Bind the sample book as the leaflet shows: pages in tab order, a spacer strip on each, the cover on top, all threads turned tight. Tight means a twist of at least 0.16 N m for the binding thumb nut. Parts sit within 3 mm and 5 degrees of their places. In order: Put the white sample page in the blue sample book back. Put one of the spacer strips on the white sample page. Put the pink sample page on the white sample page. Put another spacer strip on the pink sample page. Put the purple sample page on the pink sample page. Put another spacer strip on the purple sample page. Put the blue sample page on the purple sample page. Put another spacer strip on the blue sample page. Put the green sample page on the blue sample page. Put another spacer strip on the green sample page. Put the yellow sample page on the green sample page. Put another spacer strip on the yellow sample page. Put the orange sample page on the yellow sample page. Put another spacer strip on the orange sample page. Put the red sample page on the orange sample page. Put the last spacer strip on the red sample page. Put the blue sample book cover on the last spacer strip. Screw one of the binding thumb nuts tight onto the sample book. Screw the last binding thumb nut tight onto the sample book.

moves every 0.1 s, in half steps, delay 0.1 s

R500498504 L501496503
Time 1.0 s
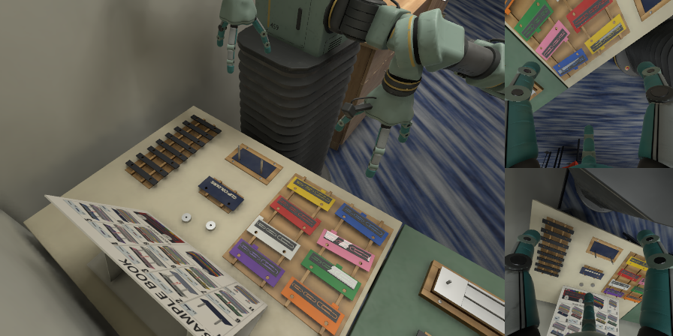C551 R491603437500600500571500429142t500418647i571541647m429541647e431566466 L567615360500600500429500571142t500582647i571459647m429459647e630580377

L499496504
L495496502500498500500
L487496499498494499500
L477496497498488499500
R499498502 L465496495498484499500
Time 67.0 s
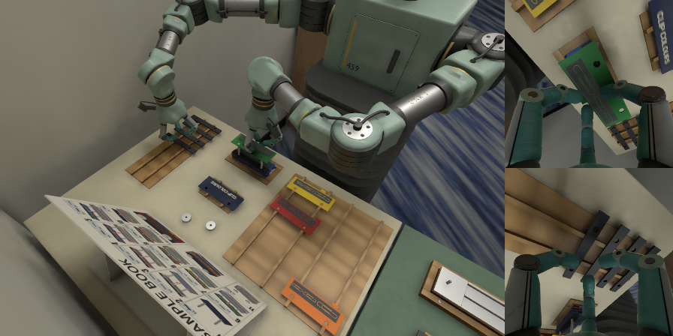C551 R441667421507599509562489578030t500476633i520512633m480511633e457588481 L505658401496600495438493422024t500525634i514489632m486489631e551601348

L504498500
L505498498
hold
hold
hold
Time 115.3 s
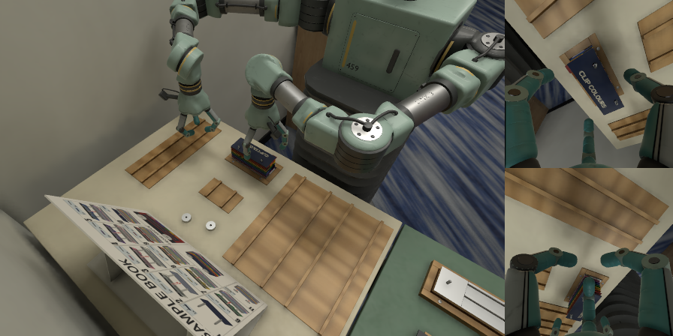C551 R459655410500600500569500573038t500473633i523513632m476514632e457585482 L509653396500600500438500422110t500563647i555469647m445468647e553598344

R496510376500520500500 L600496415
R495510377500520500500 L599498414e585506415
R496510376499518502500 L599498414498498499500e593508418
R494510375499518502500 L599498414
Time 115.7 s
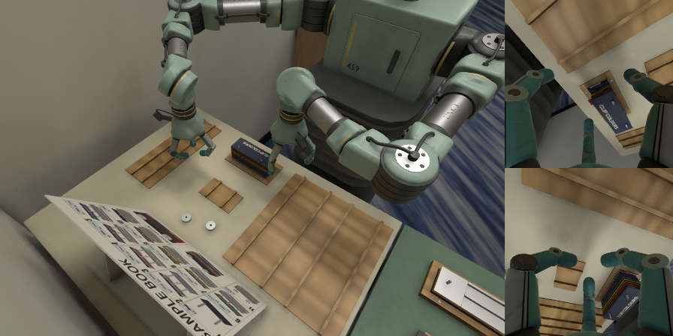C551 R457657388501600501577499564038t500473633i523513632m476514632e455586460 L525652381499600500438500422110t500563647i555469647m445468647e567598328

R494512375499518502500 L599498414
R494514375497520501500 L595498417
R495518377497520501500 L589498423501500498500
R496526386497520501500 L572498438
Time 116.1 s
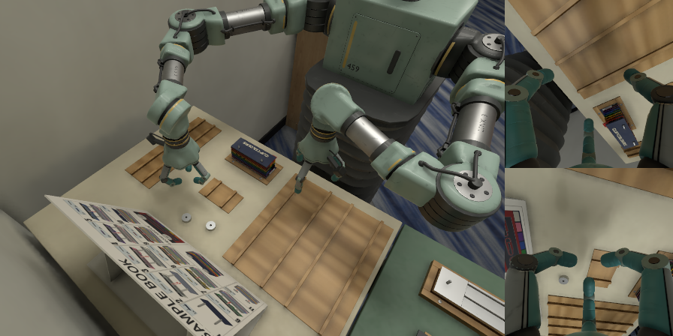C551 R456660366501600501584499555038t500473633i523513632m476514632e459589439 L542652366499600500438499421110t500563647i555469647m446468647e585598315

R497536400499520502500 L553498454
R498540430499516502500 L531498476
R497540458499512502500
R497526486
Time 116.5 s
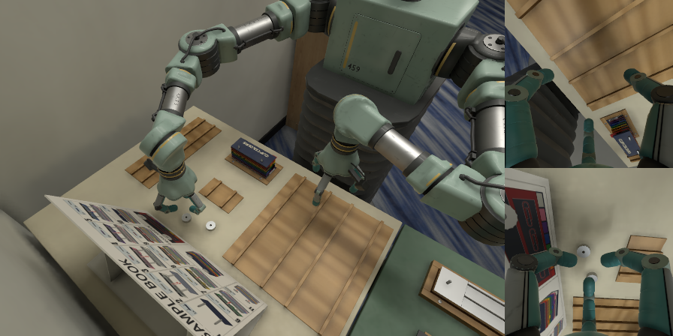C551 R455667349501600501590499544038t500473633i523513632m476514632e469595417 L551652358500600501438500421110t500563647i555469647m446468647e599597308

hold
R501500503
hold
hold
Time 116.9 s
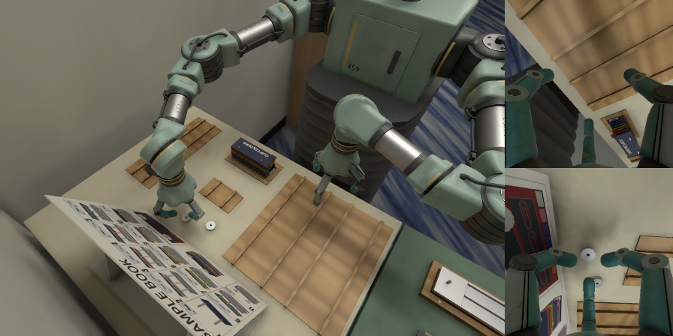C551 R455669348500600500590500543038t500473633i523513632m476514632e470596417 L551652359500600500438500421110t500563647i555469647m446468647e599597308

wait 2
L499498502
R502496505
L499500502
hold
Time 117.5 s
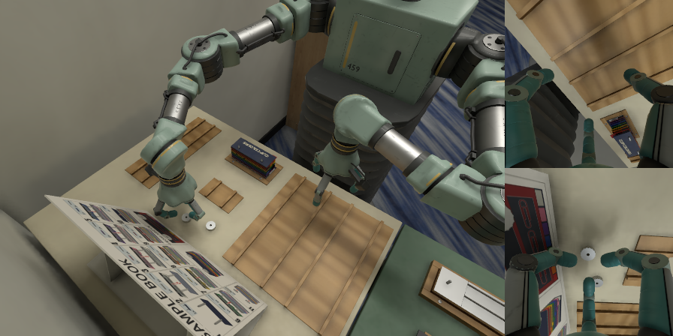C551 R455669348500600500590500543038t500473633i523513632m476514632e469596417 L551652359500600500438500421110t500563647i555469647m445468647e599597308

hold
hold
R502512501
R500526500
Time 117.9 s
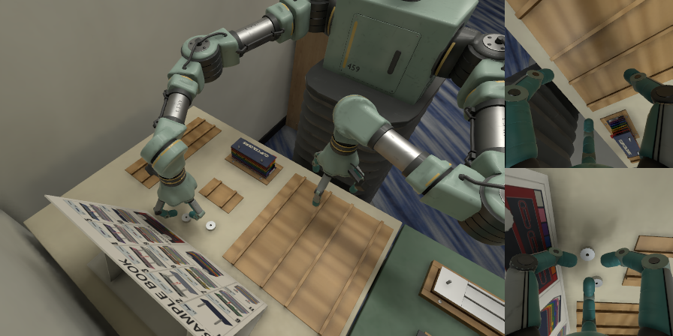C551 R455669349500600500590500543038t500473633i523513632m476514632e469596417 L551652359500600500438500421110t500563647i555469647m445468647e599597308

R503542499
R501544498
R503542499
R502532501
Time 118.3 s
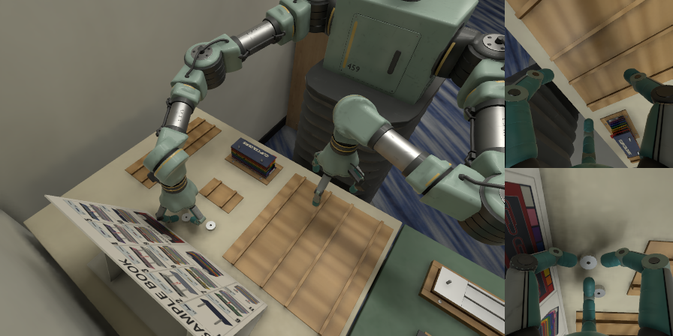C551 R455676348501600500590499543038t500473633i523513632m476514632e471600415 L551653359500600500438500421110t500563647i555469647m445468647e599597308

R503518503
hold
hold
Rt500505500i497498500m503498500
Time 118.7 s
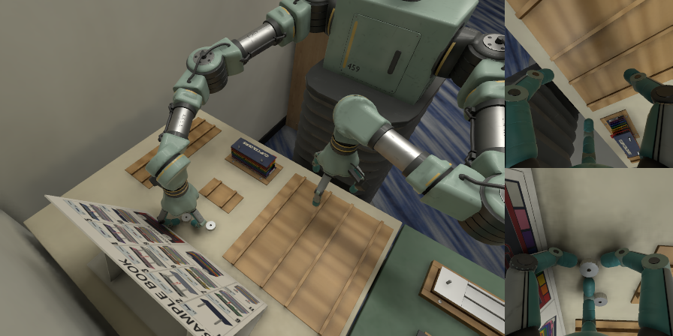C551 R455679348500600500590500543038t500473632i523513632m476514632e472603415 L551652359500600500438500421110t500563647i555469647m445468647e599597308

Rt500512500i490495500m510494500
hold
Rt500499500i499500500m501500500
Rt500499499i499499498m501499498
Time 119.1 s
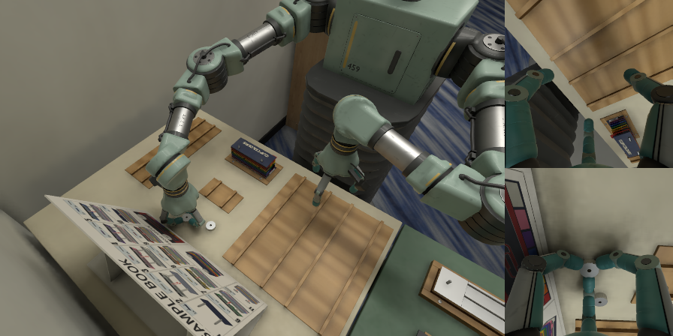C551 R455679348500600500590500543021t500483633i517510633m483510633e472603415 L551652359500600500438500421110t500563647i555469647m445468647e599597308

Rt500500498i498498497m502499497
Rt500502499i497498498m503498498
hold
R504494501t500502500i497499499m503499499 L501496503
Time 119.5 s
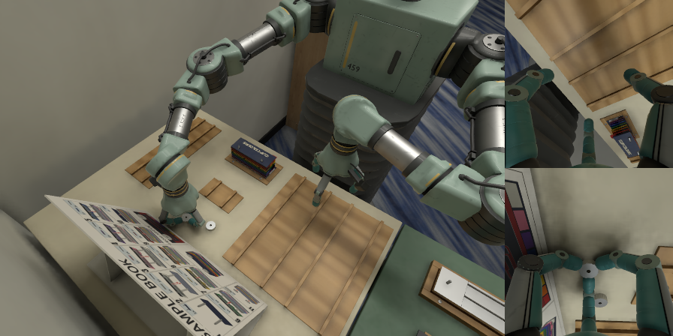C551 R455680348500600500590500543022t500481631i517509631m483510631e472603415 L551653359500600500438500421110t500563647i555469647m445468647e599597308

R504478501
R503456503
R506422513499496502500
R513400527500490500500m503498499
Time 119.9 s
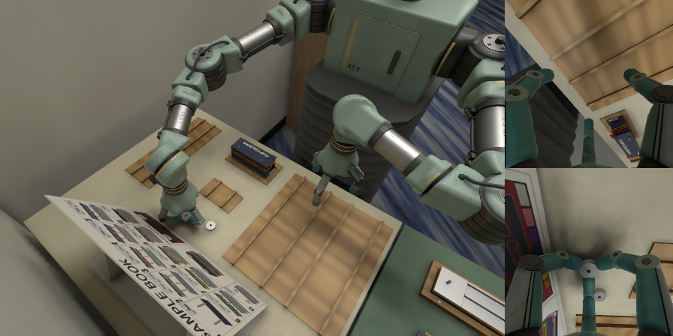C551 R455675348500600500590500544022t500482632i516509631m483510631e471601415 L550652359500600500438500421110t500563647i555469647m446468647e599597308

R525396551500478500500
R540412574500468500500
R549440593500460500500
R556462604501454498500
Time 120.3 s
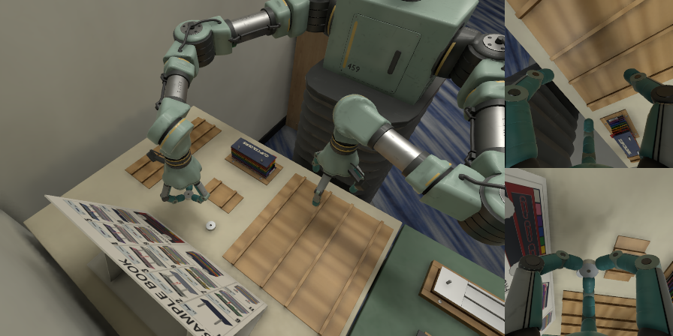C551 R459659357499600499583501555022t500482632i516509631m483509631e464590425 L551652359500600500438500421110t500563647i555469647m446468647e599597308

R557476606501452498500
R559482605501452498500
R563484602503452499500
R568486600503450499500
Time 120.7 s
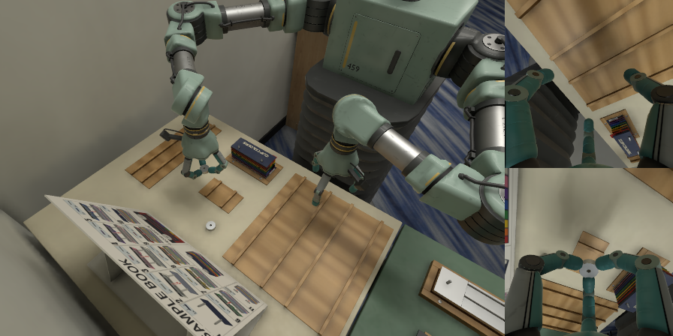C551 R469655375500600499565501576022t500482632i516509631m483509631e458586443 L550652359500600500438500421110t500563647i555469647m445468647e599597308

R573488598503450499500
R576490595501450498500
R576492590501452498500
R571494582501456498500
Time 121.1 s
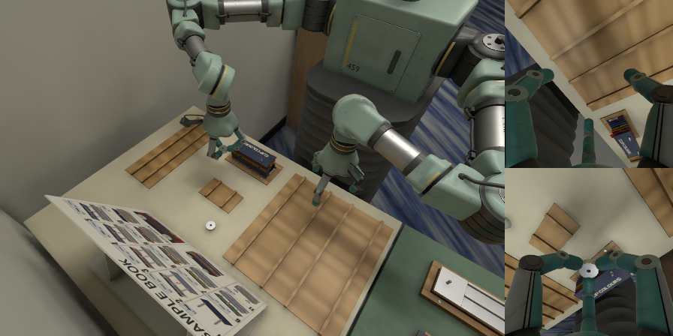C551 R481653392500600499539501592022t500482632i516509631m483509631e455583456 L550652359500600500438500421110t500563647i555469647m445468647e599597308

R557500563502464501500
R539504542502466501500
R522504521502438501500
R510502508501402498500
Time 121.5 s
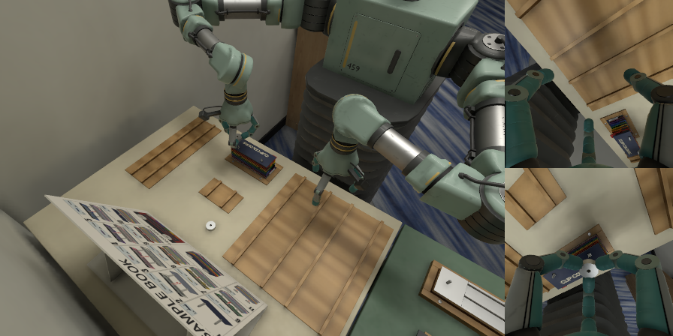C551 R489654403499600500517500599022t500482632i516509631m483509631e455583462 L550652359500600500438500421110t500563647i555469647m445468647e599597308

R504498501501374498500
R502498501501364498500t500502499
R504496501500362500500
R504498501500362500500
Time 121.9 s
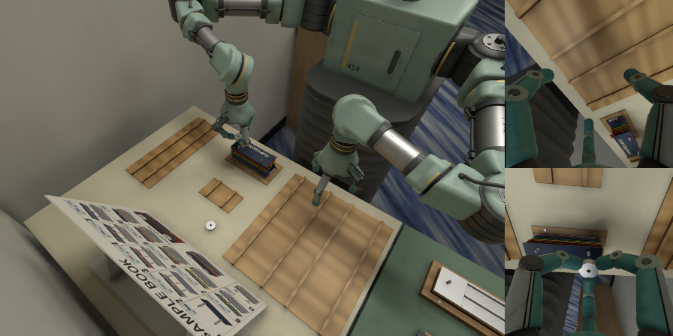C551 R490654403501600500447500585022t500482632i516509631m483509631e455580462 L550652359500600500438500421110t500563647i555469647m445468647e599597308

R504496500500362500500e503468486
R503498499500362500500
R502496501500362500500
R502498501498362499500i498498500
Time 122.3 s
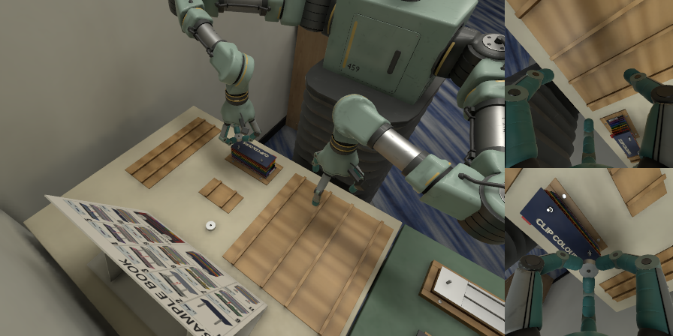C551 R490654403500600500402500518022t500482632i516509631m483509631e456575460 L550652359500600500438500421110t500563647i555469647m445468647e599597308

R502496501498360499500
R502498501500368500500e506468485
R502496501499406502500
hold
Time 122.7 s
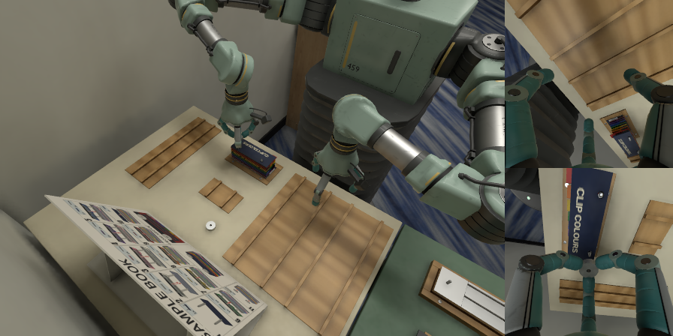C551 R490654403500600500419500441022t500482632i517509632m483509631e456570459 L550652359500600500438500421110t500563647i555469647m445468647e599597308

hold
Ri497499498m503499499
R502498501500500500500
hold
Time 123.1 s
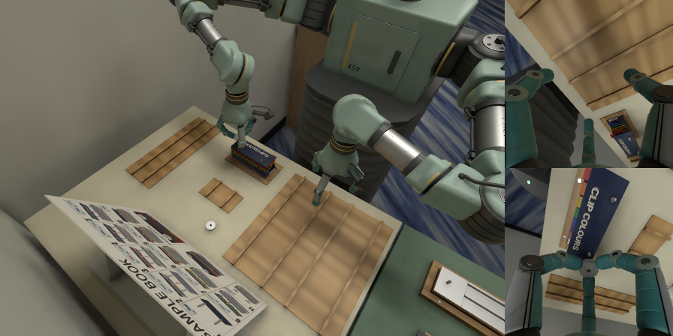C551 R490654403500600500427500431022t500482632i516509632m483510632e457568459 L550652359500600500438500421110t500563647i555469647m445468647e599597308

hold
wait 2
R502506501t500504498i495497497m505497497
R502516501t500506497i492496495m508495495
R502524501
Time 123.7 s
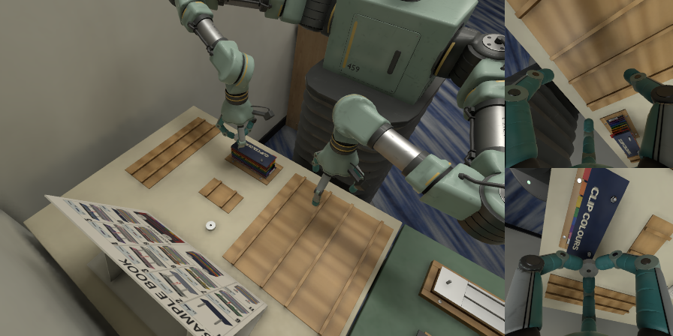C551 R490654403500600500427500431021t500482632i516509632m483510632e457568459 L550652359500600500438500421110t500563647i555469647m445468647e599597308

R503524499t500506497i491495495m509495495
R503524499
R504520500
R504514501
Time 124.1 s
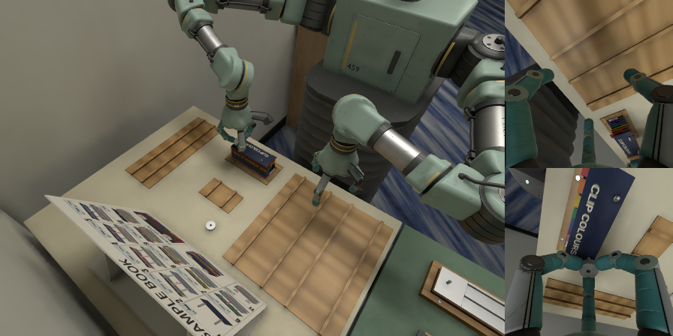C551 R490659403500600500427500431020t500483632i515509631m484509632e456571457 L550652359500600500438500421110t500563647i555469647m445468647e599597308

hold
hold
hold
hold
R502498501
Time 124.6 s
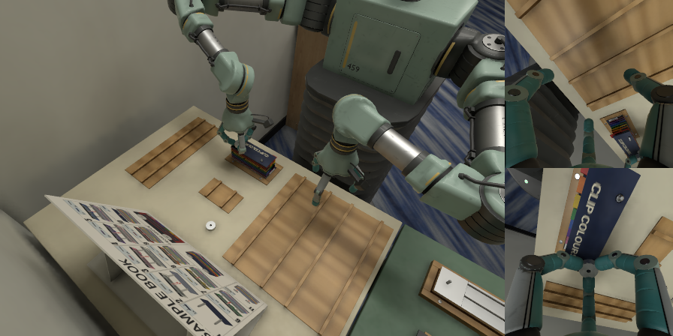C551 R490661403500600500427500431020t500483632i515509631m484509632e456572457 L550652359500600500438500421110t500563647i555469647m445468647e599597308

R502500501
R502502501500504500500
R502502501500510500500
R502502501500514500500
R502500501500516500500
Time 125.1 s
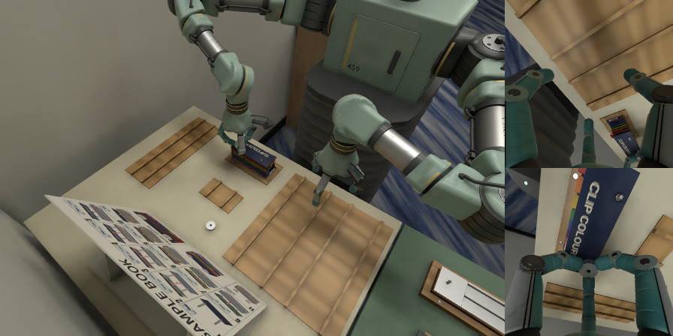C551 R490662403500600500425500434020t500483632i515509631m484509632e456573457 L550652359500600500438500421110t500563647i555469647m445468647e599597308

R502500501500516500500
R502500501500522500500
R502502501500548500500
R502502501500576500500
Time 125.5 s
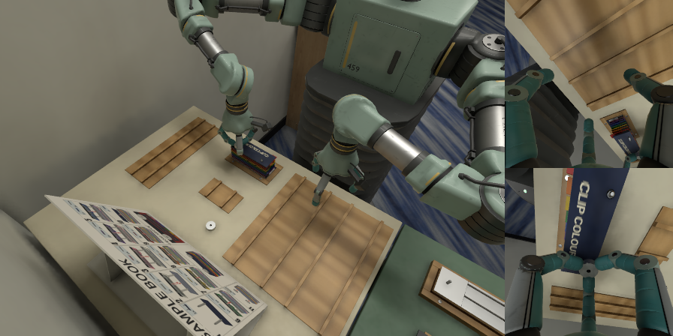C551 R490662403501600500415500447020t500483632i516509632m484509632e456575457 L550652359500600500438500421110t500563647i555469647m446468647e599597308

R502502501500598500500
R503502499500604500500
R502502501500606500500
R502500501500606500500
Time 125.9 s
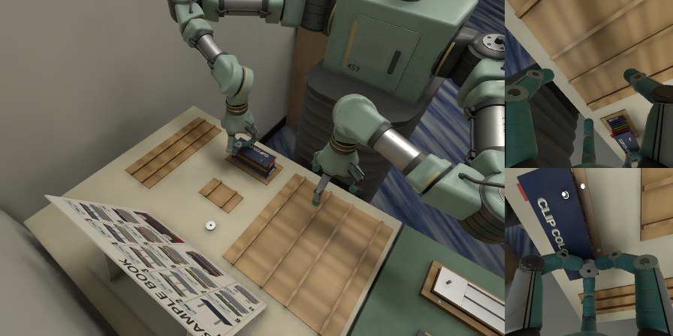C551 R490662403500600500400500496020t500483631i516509631m484510631e455578459 L550652359500600500438500421110t500563647i555469647m445468647e599597308

R502500501500608500500
R502500501500608500500
R502500501500608500500
R502500501500606500500
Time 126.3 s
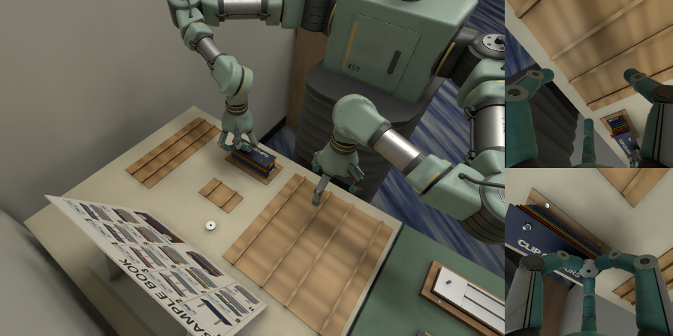C551 R490662403501600500418501557020t500483632i516508632m484510631e455583460 L550652359500600500438500421110t500563647i555469647m446468647e599597308

R502500501500606500500i491497495m508494494
R502500501500606500500
R502500501502608501500
R502500501502608501500
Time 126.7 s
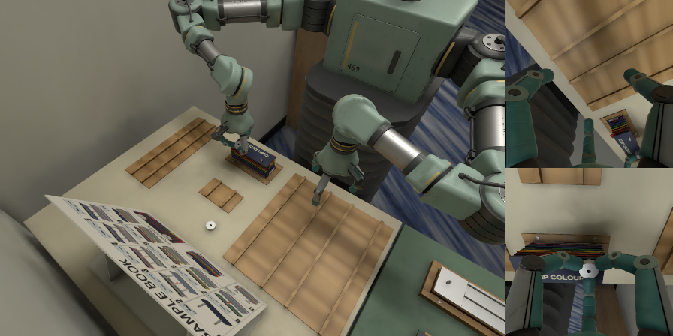C551 R490663403501600500468501595020t500483631i516509631m484510631e455587462 L550652359500600500438500421110t500563647i555469647m446468647e599597308

R502500501500608500500
R504500501500606500500
R504500501500606500500
R504500501502606501500
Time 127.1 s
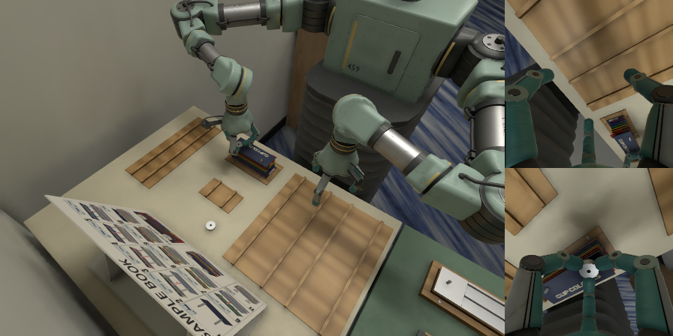C551 R490663403501600500531500595020t500483631i515509631m484510631e455592463 L550652359500600500438500421110t500563647i555469647m446468647e599597308

R504500500502608501500
R504500500500608500500
R503500499500608500500
R502500501500606500500
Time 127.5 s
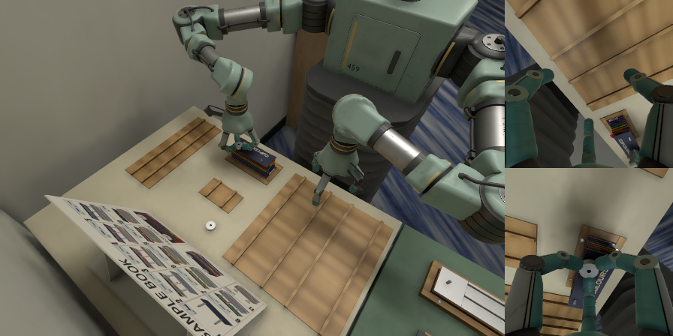C551 R490663403500600500582500557020t500483631i516509631m484510631e456597464 L550652359500600500438500421110t500563647i555469647m445468647e599597308

R502500501500606500500
R504500501500606500500
R502500501500606500500
R503500499500608500500
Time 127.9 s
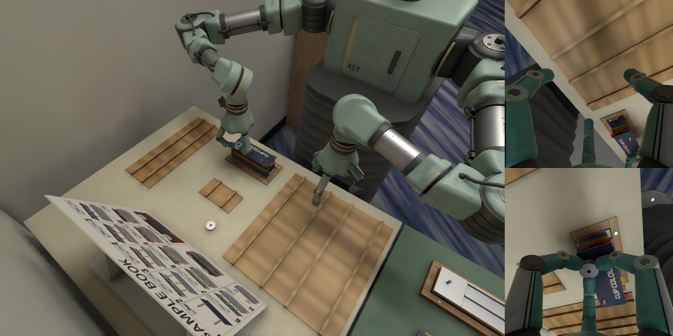C551 R490663403500600500600500497020t500483631i515509631m484510631e457602465 L550652359500600500438500421110t500563647i555469647m445468647e599597308

R503500499500608500500
R504500501500608500500
R504500501500606500500
R503500499500606500500
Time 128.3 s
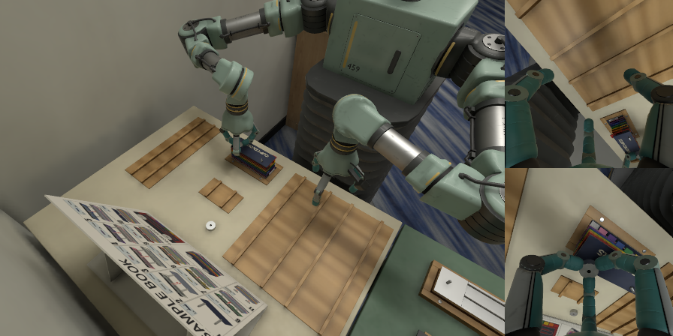C551 R490663403500600500578500437020t500483631i515509631m484510631e458607465 L550652359500600500438500421110t500563647i555469647m446468647e599597308

R503500499501606498500
R503500499501606498500
R502500501500606500500
R502500501500596500500
